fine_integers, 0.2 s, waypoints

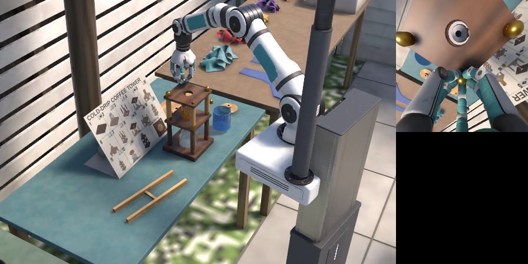R 718 -137 301, 1 0 -100, 100 -6 1, 16, tips 0 -15 146, 15 -5 146, 9 13 146, -9 13 147, -15 -5 146. Base. Camera -607 1284 1438, 53 -61 -59, -75 -66 0
71811,-13696,30113,22789,21563,46,1557,0,-1520,14638,1462,-460,14585,930,1298,14621,-904,1343,14668,-1502,-489,14614,0,0,0

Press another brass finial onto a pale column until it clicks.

71762,-13700,29936,22813,21601,45,278,0,-1620,14638,1462,-460,14485,830,1298,14621,-904,1443,14668,-1502,-489,14514,1,-2,1
